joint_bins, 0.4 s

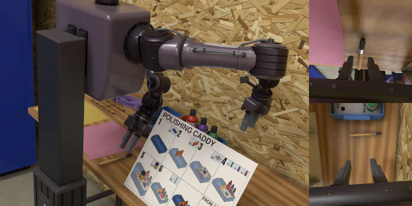R joints 103 65 -112 99 -72 14 34, 472 -312 221, 0 21 -98, 100 0 0, 40. L joints 78 11 -126 100 -58 15 -7, 209 46 46, -54 4 -84, -6 -100 -1, 30. Torso joints 882. Base. Camera -707 -1033 846, 64 66 -39, 74 -67 8

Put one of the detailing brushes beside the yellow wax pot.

128 128 128 128 128 128 128 92 124 126 126 126 130 125 128 69 128 128 128 128
